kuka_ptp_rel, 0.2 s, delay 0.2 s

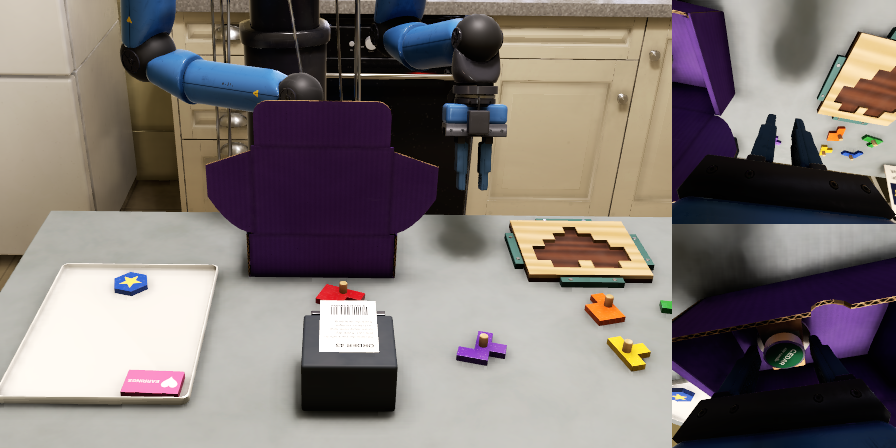R joints -49 -15 110 -14 -86 59, 312 -30 39, 27 -5 -96, 18 98 0, 68. L joints 9 -20 131 7 -92 -18, 373 238 142, 34 -6 -94, 17 99 0, 24. Torso joints 783. Base. Camera 1508 -187 737, -86 16 -49, 17 98 1

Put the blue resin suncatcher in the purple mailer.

R: PTP_REL {A1 0.15, A2 -0.08, A3 3.41, A4 0.05, A5 -3.21, A6 -0.92}
